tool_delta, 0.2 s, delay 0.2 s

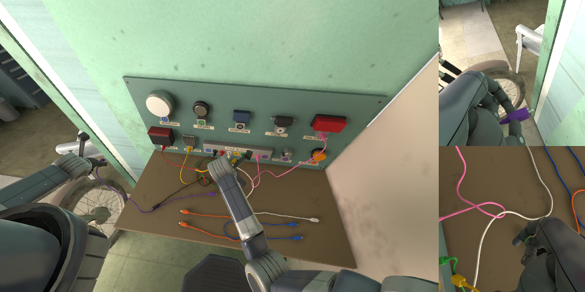R 74 634 370, -5 68 73, 59 61 -53, 48, tips 15 4 123, 15 90 124, 6 43 74, -10 40 66, -21 39 59. L -515 579 389, 16 85 50, 98 -10 -15, 2, tips 19 -33 108, 19 -56 109, 7 -45 63, -10 -44 55, -22 -42 50. Base. Camera 757, 0 76 65, 100 0 0

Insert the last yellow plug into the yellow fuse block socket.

R498501495494502499499t500500500i500500500m500500500r500500500l500500500 L500500500500500500498t502483491i504518487m500500500r500500499l500500500 B500500500
